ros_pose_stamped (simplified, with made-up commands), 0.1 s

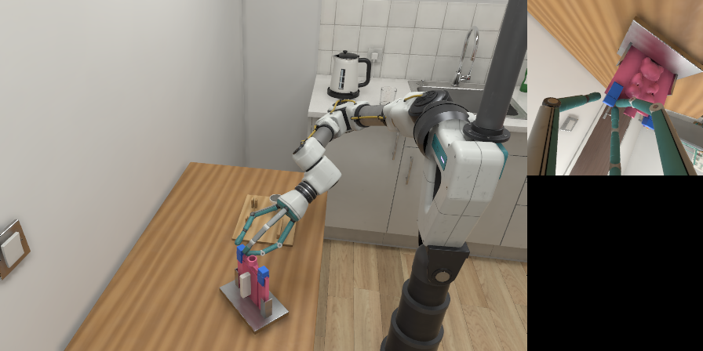R 482 27 163, 64 60 -48, -69 72 -2, 24, tips 0 -38 199, 7 4 199, -8 5 200. Base. Camera 332 834 894, 11 -85 -52, -99 -13 0
pose: {position: {x: 0.4820, y: 0.0269, z: 0.1627}, orientation: {x: -0.326, y: 0.795, z: 0.184, w: 0.477}}
gripper: {position: 0.0240}
thumb: {thumb_x: 0.0000, thumb_y: -0.0381, thumb_z: 0.1995}
index: {index_x: 0.0071, index_y: 0.0038, index_z: 0.1991}
middle: {middle_x: -0.0078, middle_y: 0.0046, middle_z: 0.1999}
base: {forward: 0.0000, left: 0.0000, turn_left: 0.000}

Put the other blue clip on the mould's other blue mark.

pose: {position: {x: 0.4822, y: 0.0267, z: 0.1624}, orientation: {x: -0.326, y: 0.795, z: 0.184, w: 0.477}}
gripper: {position: 0.0259}
thumb: {thumb_x: 0.0000, thumb_y: -0.0386, thumb_z: 0.1997}
index: {index_x: 0.0108, index_y: 0.0042, index_z: 0.2001}
middle: {middle_x: -0.0077, middle_y: 0.0046, middle_z: 0.1999}
